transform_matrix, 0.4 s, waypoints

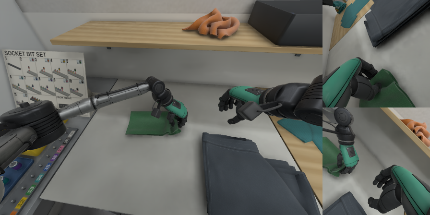R 441 -151 984, 16 5 -99, 93 34 17, 32, tips 15 23 125, 21 70 125, 4 71 125, -13 71 122, -27 72 110. L 503 10 825, 4 12 -99, -6 99 12, 4, tips 15 -41 122, 22 -60 124, 4 -60 125, -13 -56 122, -28 -58 109. Base. Head 8 38. Camera 141 12 1295, 70 11 -71, 14 -99 -2
right matrix: -0.345 0.925 0.157 0.441 0.939 0.341 0.055 -0.151 -0.003 0.166 -0.986 0.984; gripper: 0.032; thumb: 0.015 0.023 0.125; index: 0.021 0.070 0.125; middle: 0.004 0.071 0.125; ring: -0.013 0.071 0.122; little: -0.027 0.072 0.110
left matrix: -0.997 -0.058 0.043 0.503 -0.052 0.991 0.121 0.010 -0.050 0.119 -0.992 0.825; gripper: 0.004; thumb: 0.015 -0.041 0.122; index: 0.022 -0.060 0.124; middle: 0.004 -0.060 0.125; ring: -0.013 -0.056 0.122; little: -0.028 -0.058 0.109
base: 0.000 0.000 0.000
head: 0.140 0.662

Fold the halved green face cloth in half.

right matrix: -0.345 0.926 0.157 0.442 0.939 0.340 0.055 -0.151 -0.003 0.166 -0.986 0.984; thumb: 0.015 0.023 0.124; middle: 0.004 0.070 0.125; ring: -0.012 0.071 0.122
left matrix: -0.997 -0.058 0.041 0.503 -0.054 0.995 0.082 0.012 -0.045 0.080 -0.996 0.840; gripper: 0.000; thumb: 0.017 -0.059 0.114; index: 0.021 -0.049 0.120; middle: 0.004 -0.054 0.122; little: -0.028 -0.059 0.109
